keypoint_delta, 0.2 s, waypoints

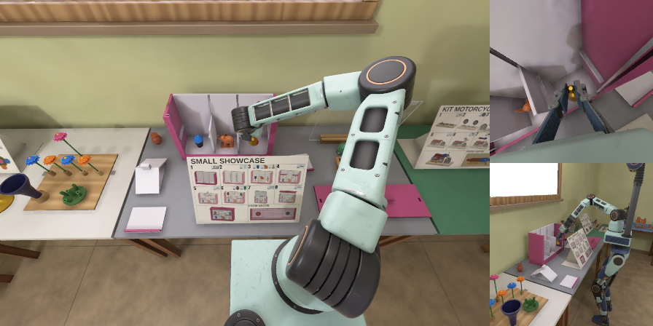R 40 649 597, 16 81 56, 96 -1 -27, 16. Base. Camera 811, 0 83 56, 100 0 0

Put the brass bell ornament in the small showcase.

R504537519505498500494499504 B500500500
